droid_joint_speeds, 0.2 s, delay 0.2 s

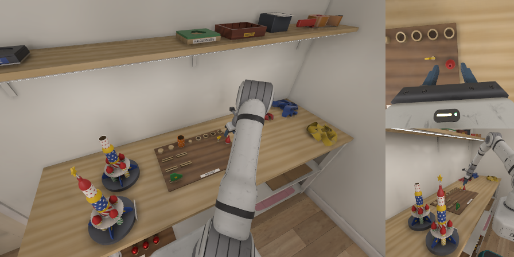R joints 43 52 85 26 31 -64, 589 -418 879, 34 0 -94, -1 -100 0, 54. Torso joints 547. Camera 0 115 1586, 68 -31 -66, -42 -91 0

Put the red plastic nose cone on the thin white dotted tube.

[-0.01, 0.13, -0.05, 0.05, -0.06, -0.05, 0.51, -0.001]
